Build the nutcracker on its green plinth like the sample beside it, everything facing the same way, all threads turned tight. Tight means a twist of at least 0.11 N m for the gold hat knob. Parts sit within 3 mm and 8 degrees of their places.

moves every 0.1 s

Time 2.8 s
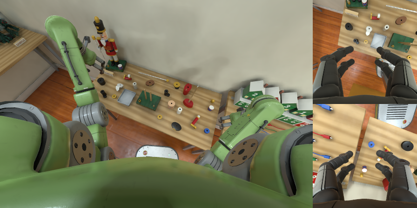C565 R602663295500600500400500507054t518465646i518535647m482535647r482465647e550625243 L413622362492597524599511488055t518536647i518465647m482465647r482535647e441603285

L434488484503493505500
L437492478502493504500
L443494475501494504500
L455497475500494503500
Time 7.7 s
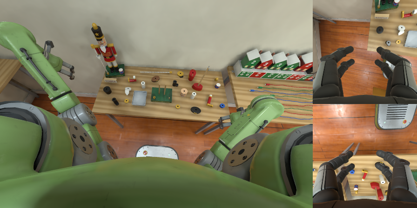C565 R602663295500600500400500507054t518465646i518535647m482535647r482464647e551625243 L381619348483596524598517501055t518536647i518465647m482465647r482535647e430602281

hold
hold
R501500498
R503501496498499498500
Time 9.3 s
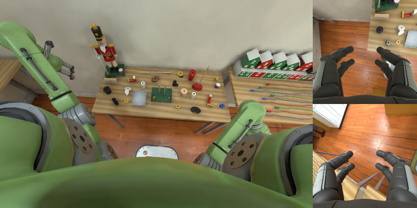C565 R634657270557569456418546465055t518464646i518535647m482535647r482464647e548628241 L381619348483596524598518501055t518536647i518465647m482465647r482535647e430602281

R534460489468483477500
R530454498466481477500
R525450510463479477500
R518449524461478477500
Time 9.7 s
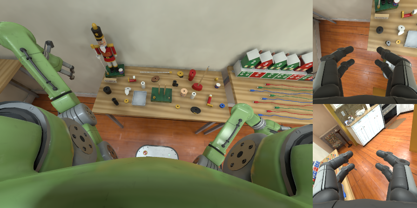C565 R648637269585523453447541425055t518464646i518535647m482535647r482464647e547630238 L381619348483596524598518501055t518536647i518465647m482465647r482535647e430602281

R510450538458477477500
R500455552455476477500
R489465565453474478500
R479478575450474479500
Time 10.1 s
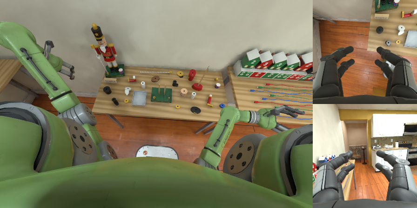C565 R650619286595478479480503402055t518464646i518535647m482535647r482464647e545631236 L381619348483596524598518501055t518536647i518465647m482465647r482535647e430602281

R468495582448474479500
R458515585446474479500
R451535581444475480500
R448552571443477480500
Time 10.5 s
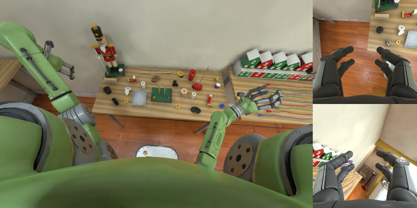C565 R632621326579459546504428430055t518464646i518535647m482535647r482464647e544632232 L381619348483596524598518501055t518536647i518465647m482465647r482535647e430602281

R450565557442480480500
R456570541442483478500
R465570524443485476500
R477563509445488474500
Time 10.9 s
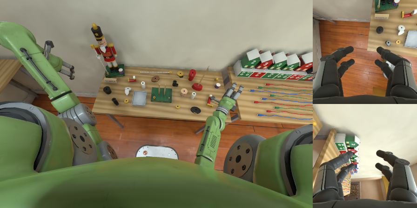C565 R613650346555494583483401503055t518464646i518535647m482535647r482464647e543632229 L381619348483596524598518501055t518536647i518465647m482465647r482535647e430602281

R490553498448490474500
R499540492453490476500
R506527490458489480500
R500502499499500500500
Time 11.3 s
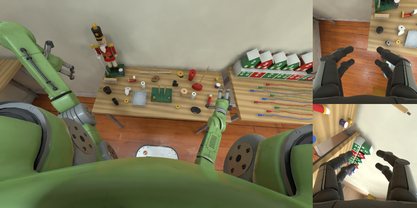C565 R611663346550517585462416539055t518464646i518535647m482535647r482464647e542631229 L381619348483596524598518501055t518536647i518465647m482465647r482535647e430602281

hold
hold
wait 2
R501499499
R502499500
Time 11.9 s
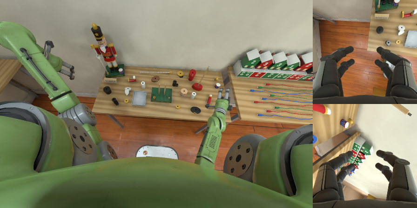C565 R611664346550518585462417540055t518464646i518535647m482535647r482464647e542631229 L381619348483596524598518501055t518536647i518465647m482465647r482535647e430602281

R506499502498501502500
R510498505497501504500
R514497507495502505500
R516498507494503507500
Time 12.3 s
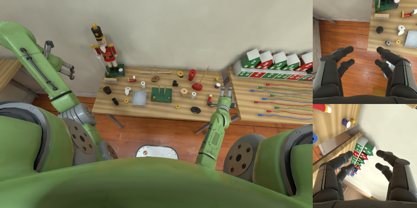C565 R615663348551525582467417546055t518464646i518535647m482535647r482464647e544631232 L381619348483596524598518501055t518536647i518465647m482465647r482535647e430602281

R519496508493503509500e509500516
R521494507492503510500e511501519
R521490506491504511500e513499521
R521488504490504512500e515497522
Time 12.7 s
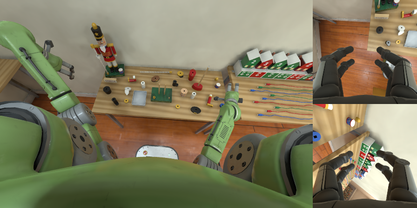C565 R624660351550542576482419556055t518464646i518535647m482535647r482464647e548631239 L381618348483596524598518501055t518536647i518465647m482465647r482535647e430601281

R521485501489504512500e517495524
R519482498488503511500e518494524
R517480494488503511500e519493523
R516477491488503510500e519492522
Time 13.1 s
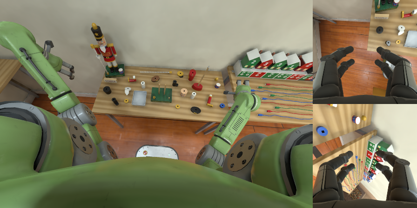C565 R631654350545561565497428569055t518464646i518535647m482535647r482464647e555629248 L381619348483596524598518501055t518536647i518465647m482465647r482535647e430601281

R514476487487503509500e519491521
R513475484488502507500e519490519
R512474481488502506500e517489517
R510475480489502505500e516489515
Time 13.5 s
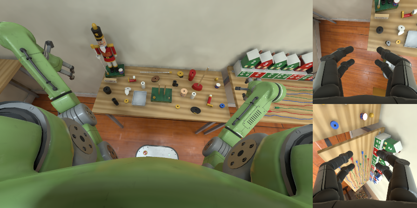C565 R636645344541574554505439579055t518464646i518535647m482535647r482464647e562625256 L381619348483596524598518501055t518536647i518465647m482465647r482535647e430602281

R509477480490502503500e515490513
R508480482491502502500e512492512
R507483484492502501500
R505486488494501501500
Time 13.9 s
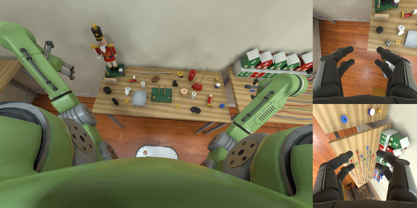C565 R639636336540581542509451586055t518464646i518535647m482535647r482464647e567621260 L381619348483596524598518501055t518536647i518465647m482465647r482535647e430602281

R503491492
hold
R500499497
R500500498
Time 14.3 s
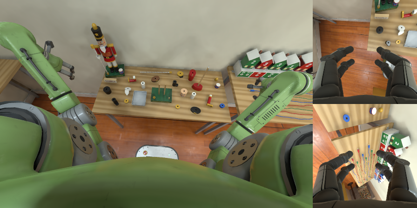C565 R640635335539582541510452587055t518464646i518535647m482535647r482464647e568620261 L381619348483596524598518501055t518536647i518465647m482465647r482535647e430602281

hold
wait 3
R500499498
hold
hold
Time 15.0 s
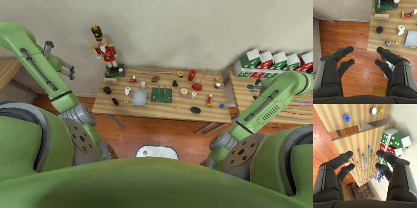C565 R640635335539582541510452587055t518464646i518535647m482535647r482464647e568620261 L381619348483596524598518501055t518536647i518465647m482465647r482535647e430602281

R499500500499499500500i500499500m500499500r500501500 L500501498t500499500i500501500m500501500r500499500
R494503505497495499500t500502500i500497500m500497500r500503500 L502511497500503499500t500497500i500503500m500503500r500497500
R487508510495490498500t500507499i500490498m500490498r500510498 L504524495500506498500t500491498i500512498m500512498r500488498
R480513516493483497500t500502500i500497500m500497500r500503500 L505540492499510496500t500498500i500503500m500503500r500497500
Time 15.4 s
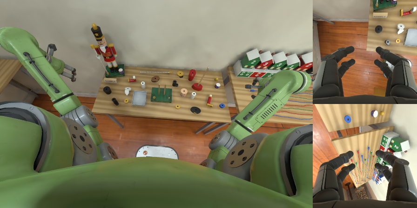C565 R637636337538583540503456590049t518467646i518532646m482532646r482468646e567620262 L382624347485596525599516497047t518532646i518469646m482469646r482531646e430605280

R476516520491478496500i500502500m500502500r500498500 L506551490500514495500i500499500m500499500r500501500
R474517522490474495500e499500505 L507559488501517494500e504534484
R474517522490472494500 L508563487501519493500
R474517521491471494500t500499500 L508564488501520493500
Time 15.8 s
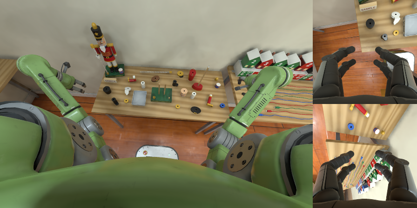C565 R626643346529587540468470590050t518467646i518533646m482533646r482467646e566620264 L385647343499596526596508474048t518532647i518468646m482468646r482532646e432617273

R475515520492470495500 L508563488502520493500
R477516519492470495500 L508560488503518494500
R478515519493470495500 L508554490503515495500
R477515519494470495500 L506541492503511497500
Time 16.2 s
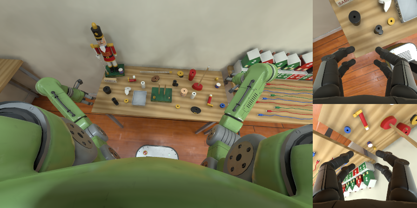C565 R616650355519590540430484570051t518466646i518534646m482534646r482466646e566621268 L389672339515595528587501450048t518532647i518468646m482468646r482532646e434626268

R477515519495470495500 L504530493502508498500
R476516519495469494500 L502515496
R477515519496470494500 L501504498
R477515519497472495500
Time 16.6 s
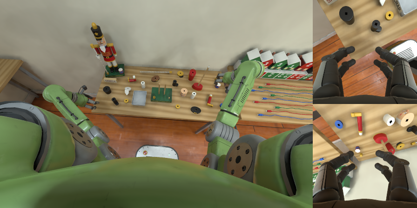C565 R606656363509592539406495534051t518466646i518534646m482534646r482466646e566621273 L390680338519594528583500444048t518532647i518468646m482468646r482532646e434628267

R479514518498475496500
R483512515499480497500
R487508511500486498500
R493504505500492499500
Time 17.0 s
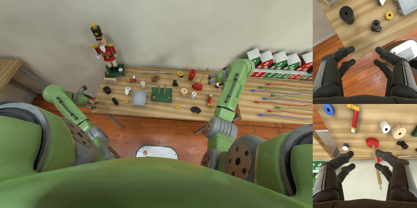C565 R598662370502592539400500505051t518466646i518534646m482534646r482466646e566622277 L390680337519594528583500444048t518532647i518468646m482468646r482532646e434628267

hold
hold
hold
R500499499 B501499500
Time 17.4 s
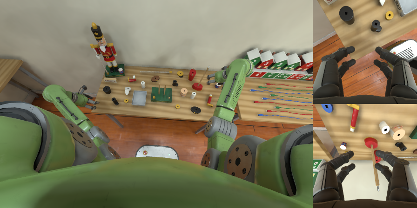C565 R597662370501592539400500502051t518466646i518534646m482534646r482466646e566622277 L390680337519594528583500444048t518532647i518468646m482468646r482532646e434628267

B505492500
B514479500
B522466500
L506498502 B527460500
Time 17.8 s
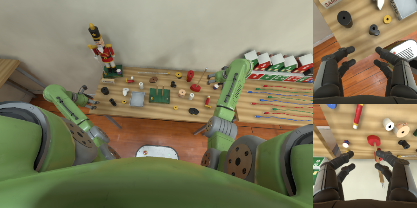C565 R599661371502592539400501502051t518466646i518534646m482534646r482466646e570622279 L393681339520594529583500444048t518532647i518468646m482468646r482532646e438629269

B525462499
B520471499
B510485500
hold
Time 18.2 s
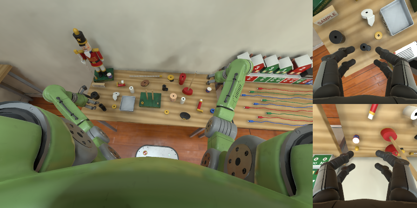C565 R595664369500592538400499502051t518466646i518534646m482534646r482466646e561621275 L388679336518595528583501444048t518532647i518468646m482468646r482532646e430628264

hold
hold
hold
hold
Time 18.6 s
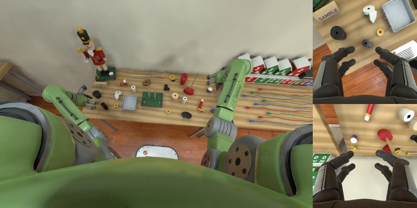C565 R598661371502592539400501502051t518466646i518534646m482534646r482466646e568622279 L392681338519594528583500444048t518532647i518468646m482468646r482532646e437629268

hold
hold
hold
hold
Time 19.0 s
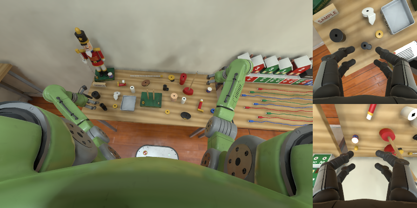C565 R597663370501592538400500502051t518466646i518534646m482534646r482466646e565622276 L390680337518594528583500444048t518532647i518468646m482468646r482532646e433628266

hold
R500501499 L500501499
R501508500e500507501 L501507500e500507501
R501516500e500515501 L502515500e500516501
